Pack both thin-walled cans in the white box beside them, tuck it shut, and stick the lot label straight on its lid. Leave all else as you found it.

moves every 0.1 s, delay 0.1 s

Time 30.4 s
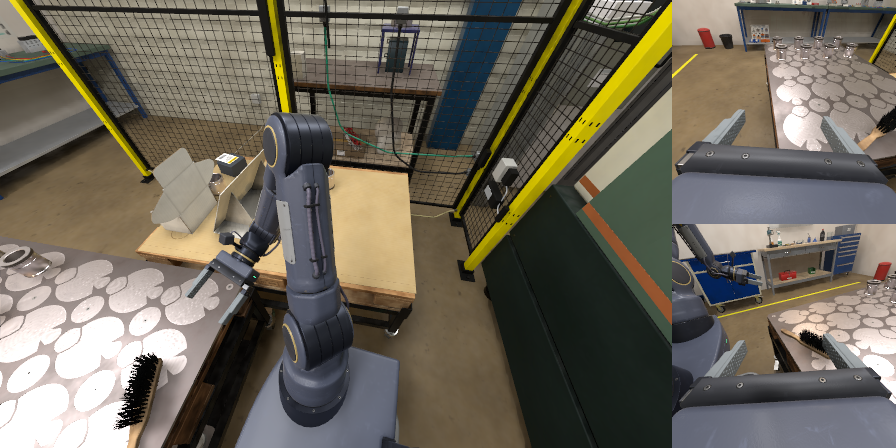C548 R424629297450526417415501552110e486544329 L374640157412536532536505593110e444543144 E425548

B518436518
B517442517
B515449515
B512457513
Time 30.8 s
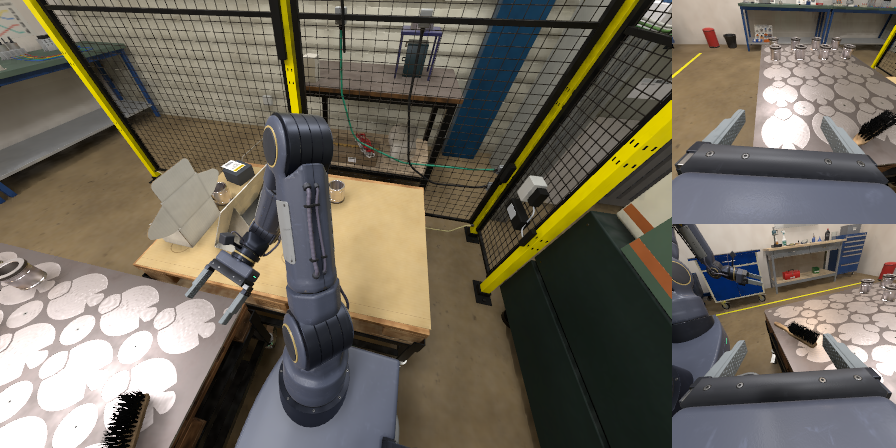C548 R424629297450526417415501552110e486544329 L374640157412536532536505593110e444543144 E425548

B510464510
B507473508
B505483505
hold
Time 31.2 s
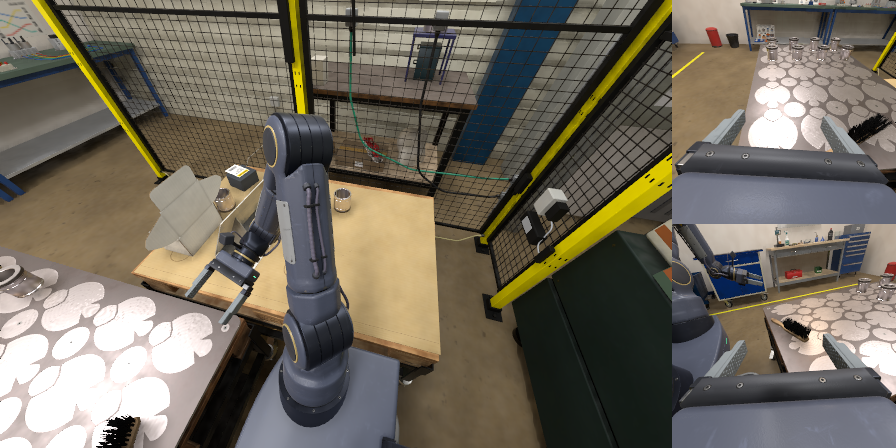C548 R424629297450526417415501552110e486544329 L374640157412536532536505593110e444543144 E425548

hold
hold
hold
hold
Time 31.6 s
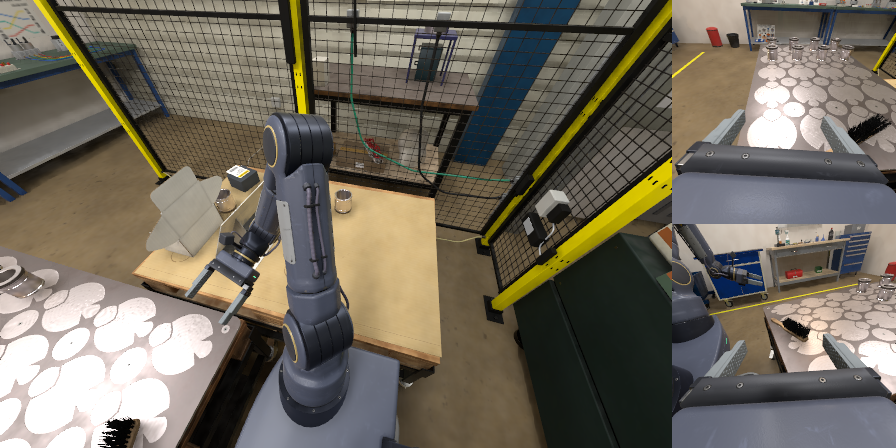C548 R424629297450526417415501552110e486544330 L374640157413536532536505593110e444543145 E425548

R503501505500502499500
R506502510500505498500
R511504520500510496500
R514506528499514495500
